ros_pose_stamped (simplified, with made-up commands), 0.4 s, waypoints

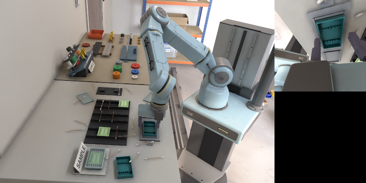R 480 -50 40, 1 -1 -100, 65 -76 1, 60. Camera 1060 328 639, -64 -54 -54, -67 74 5
pose: {position: {x: 0.4796, y: -0.0497, z: 0.0402}, orientation: {x: 0.938, y: 0.346, z: 0.002, w: 0.004}}
gripper: {position: 0.0603}

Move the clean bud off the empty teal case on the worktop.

pose: {position: {x: 0.4823, y: -0.0487, z: 0.0523}, orientation: {x: 0.939, y: 0.343, z: 0.003, w: 0.003}}
